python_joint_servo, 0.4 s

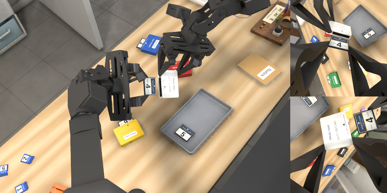R joints 48 25 85 10 36 65, 434 -29 139, 31 49 -82, 30 76 57, 54. L joints 35 27 80 43 55 49, 442 58 164, -2 -67 -74, -56 62 -55, 42. Camera 81 352 790, 44 -36 -82, -74 -66 -11
right.servo_j([0.831, 0.432, 1.487, 0.174, 0.620, 1.128])
right.gripper.move(0.054)
left.servo_j([0.619, 0.465, 1.397, 0.749, 0.968, 0.862])
left.gripper.move(0.042)

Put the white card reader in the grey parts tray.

right.gripper.move(0.044)
left.servo_j([0.619, 0.464, 1.406, 0.754, 0.962, 0.855])
left.gripper.move(0.032)
